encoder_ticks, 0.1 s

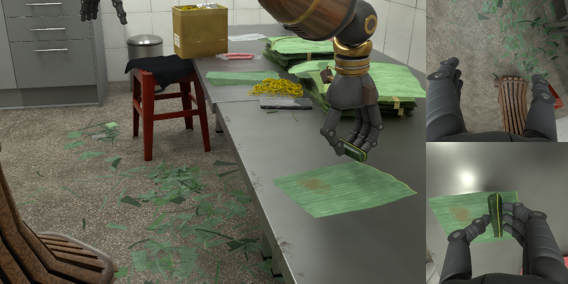R joints -4 43 61 47 -61 11, 368 -621 639, 6 -4 -100, 84 -53 7, 19, tips 0 -20 144, 23 17 146, 0 17 146, -23 17 146. L joints 23 0 79 0 -102 90, 579 237 787, 0 0 -100, 0 -100 0, 126, tips 0 76 145, 23 -74 147, 0 -74 147, -23 -74 147. Torso joints 787. Camera -471 -890 1010, 75 53 -39, 57 -82 -1
2003,2533,2738,2584,1352,2174,19,0,-20,144,23,17,146,0,17,146,-23,17,146,2308,2048,2945,2048,890,3073,126,0,76,145,23,-74,147,0,-74,147,-23,-74,147,787

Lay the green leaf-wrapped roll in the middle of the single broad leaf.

1971,2555,2719,2630,1385,2147,4,0,-14,142,23,14,145,0,13,145,-23,14,145,2306,2049,2950,2049,889,3073,126,0,76,145,23,-74,147,0,-74,147,-23,-74,147,787
